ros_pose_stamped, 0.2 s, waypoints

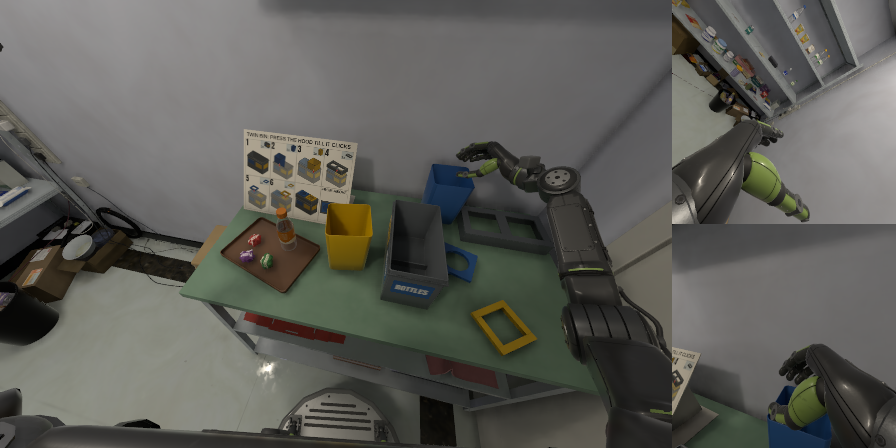R 692 -325 276, 44 64 -63, 86 -12 49, 42, tips 15 19 124, 21 75 125, 4 76 125, -12 76 122, -27 78 109. L 416 499 572, 98 17 -3, 17 -96 23, 96, tips 15 12 123, 21 -106 124, 4 -106 125, -13 -107 122, -28 -104 102. Base. Head 3 47. Camera 102 4 642, 68 3 -73, 5 -100 0
right_pose: {position: {x: 0.6922, y: -0.3253, z: 0.2761}, orientation: {x: -0.613, y: -0.661, z: -0.428, w: 0.061}}
right_gripper: {position: 0.0417}
right_thumb: {thumb_x: 0.0151, thumb_y: 0.0188, thumb_z: 0.1242}
right_index: {index_x: 0.0210, index_y: 0.0754, index_z: 0.1254}
right_middle: {middle_x: 0.0041, middle_y: 0.0756, middle_z: 0.1252}
right_ring: {ring_x: -0.0124, ring_y: 0.0761, ring_z: 0.1218}
right_little: {little_x: -0.0273, little_y: 0.0778, little_z: 0.1093}
left_pose: {position: {x: 0.4160, y: 0.4988, z: 0.5720}, orientation: {x: 0.705, y: 0.143, z: 0.694, w: 0.020}}
left_gripper: {position: 0.0960}
left_thumb: {thumb_x: 0.0150, thumb_y: 0.0120, thumb_z: 0.1231}
left_index: {index_x: 0.0211, index_y: -0.1056, index_z: 0.1242}
left_middle: {middle_x: 0.0039, middle_y: -0.1062, middle_z: 0.1253}
left_ring: {ring_x: -0.0126, ring_y: -0.1069, ring_z: 0.1215}
left_little: {little_x: -0.0282, little_y: -0.1044, little_z: 0.1022}
base: {forward: 0.0000, left: 0.0000, turn_left: 0.000}
head: {pan: 0.051, tilt: 0.820}

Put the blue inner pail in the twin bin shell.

right_pose: {position: {x: 0.7158, y: -0.3454, z: 0.2376}, orientation: {x: -0.609, y: -0.674, z: -0.417, w: 0.037}}
right_gripper: {position: 0.0419}
right_thumb: {thumb_x: 0.0153, thumb_y: 0.0186, thumb_z: 0.1242}
right_index: {index_x: 0.0210, index_y: 0.0744, index_z: 0.1251}
right_middle: {middle_x: 0.0040, middle_y: 0.0765, middle_z: 0.1249}
right_little: {little_x: -0.0272, little_y: 0.0781, little_z: 0.1093}
left_pose: {position: {x: 0.4162, y: 0.4988, z: 0.5718}, orientation: {x: 0.704, y: 0.143, z: 0.695, w: 0.020}}
base: {forward: 0.0003, left: 0.0000, turn_left: 0.000}
head: {pan: 0.059, tilt: 0.818}
